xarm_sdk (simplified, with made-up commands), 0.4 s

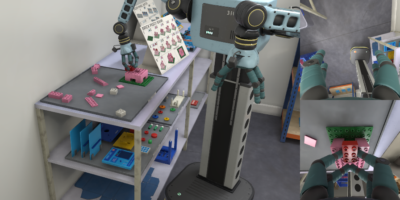R 51 -517 83, -8 31 -95, -97 -22 1, 26, tips 18 -21 129, 19 21 129, -19 6 126, -19 -6 126. L 505 238 327, 0 0 -100, 0 -100 0, 112, tips 19 66 131, 19 -66 131, -19 -66 131, -19 66 131. Base. Camera 1358 523 728, -73 -51 -45, -58 81 2
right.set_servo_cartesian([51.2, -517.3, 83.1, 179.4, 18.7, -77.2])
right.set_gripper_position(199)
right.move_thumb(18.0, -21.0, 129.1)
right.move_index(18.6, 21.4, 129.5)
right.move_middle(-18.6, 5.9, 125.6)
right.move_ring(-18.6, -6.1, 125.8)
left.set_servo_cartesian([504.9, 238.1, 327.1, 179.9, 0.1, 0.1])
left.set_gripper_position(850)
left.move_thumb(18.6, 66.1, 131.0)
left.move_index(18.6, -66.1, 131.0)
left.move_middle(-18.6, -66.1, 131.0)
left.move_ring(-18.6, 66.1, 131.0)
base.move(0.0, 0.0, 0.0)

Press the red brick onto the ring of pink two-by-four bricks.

right.set_servo_cartesian([51.5, -521.2, 89.8, 180.0, 28.2, -77.0])
right.set_gripper_position(264)
right.move_thumb(18.0, -25.0, 129.2)
right.move_index(18.6, 24.9, 129.5)
right.move_middle(-18.6, 9.4, 125.6)
right.move_ring(-18.6, -9.6, 125.8)
left.set_servo_cartesian([504.9, 235.6, 328.1, 180.0, 0.1, 0.1])
base.move(-0.2, -0.1, 0.0)
